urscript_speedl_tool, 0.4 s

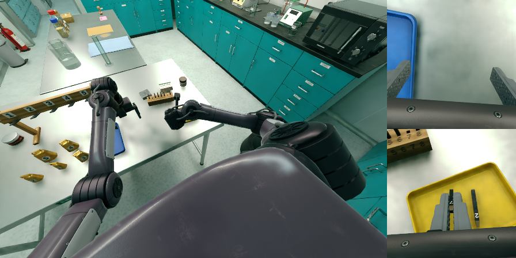R -79 540 459, -4 67 74, 100 0 5, 5. L -334 528 392, -1 100 -1, 83 1 56, 110. Camera 581, 0 84 54, 100 0 0

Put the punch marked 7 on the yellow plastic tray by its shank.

speedl(in_tool([-0.040, -0.001, 0.013, 0.00, 0.00, 0.00]), a=5) # right
rq_move(207) # right
speedl(in_tool([0.000, 0.000, 0.000, 0.00, 0.00, 0.00]), a=5) # left
rq_move(0) # left
